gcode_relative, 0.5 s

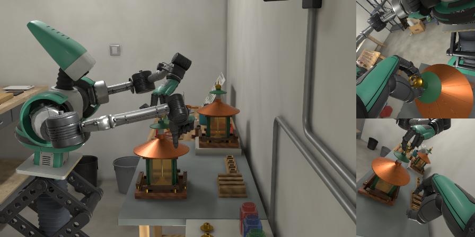R 507 -263 283, -2 34 -94, 11 94 34, 24, tips 15 20 124, 15 74 125, 6 43 74, -10 40 66, -21 39 59. L 432 -14 317, -1 -1 -100, 64 76 -1, 20, tips 15 -28 124, 24 -63 125, 7 -63 125, -10 -42 56, -22 -42 51. Base. Camera 573 -1692 700, -4 97 -23, 100 4 -1

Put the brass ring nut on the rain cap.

T1 G91 G1 X0.0 Y0.0 Z0.0 A0.0 B0.0 C0.0 S24.3
T2 G91 G1 X-0.1 Y0.2 Z-8.6 A0.0 B0.0 C0.0 S5.7
